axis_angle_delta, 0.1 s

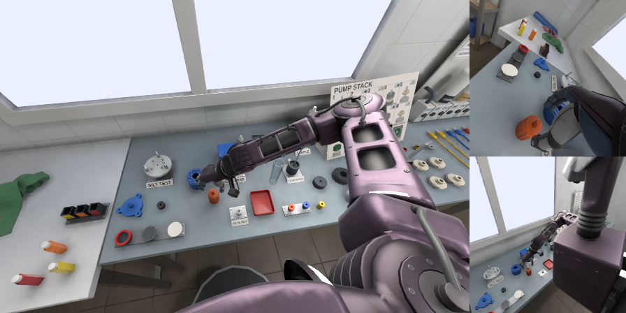R 412 -38 85, 0 0 -100, 50 86 0, 51, tips 13 7 105, 20 71 105, 5 71 105, -8 34 55, -18 33 48. Base. Head -18 52. Camera 123 -25 619, 59 -19 -79, -31 -95 0

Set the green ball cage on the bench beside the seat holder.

position: 0.6 -0.6 4.7; rotation: -0.35 0.92 -0.18 0.1; gripper: 5.1; thumb: 0.0 0.0 0.0; index: 0.0 0.0 0.0; middle: 0.0 0.0 0.0; ring: 0.0 -0.1 0.1; little: 0.1 0.0 0.1
base: 0.0 0.0 0.0
head: 0.1 -0.1
